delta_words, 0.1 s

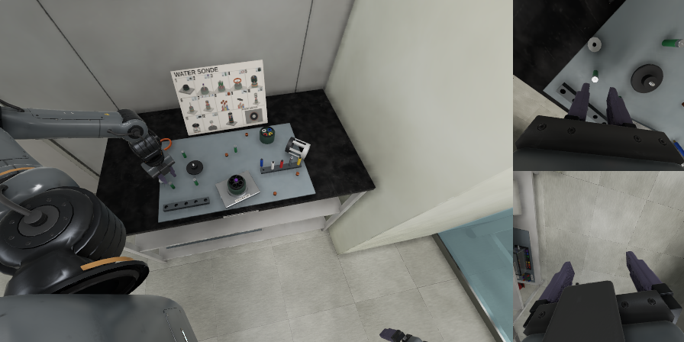R 414 784 -142, 0 100 0, 58 0 -82, 94. L -355 736 409, 0 100 -1, 67 0 74, 32. Base. Head 55 59. Camera 1621, 0 86 51, 100 0 0

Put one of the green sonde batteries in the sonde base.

R right 0 L left 12 down 19 away 1 tipaway 0 B500500500
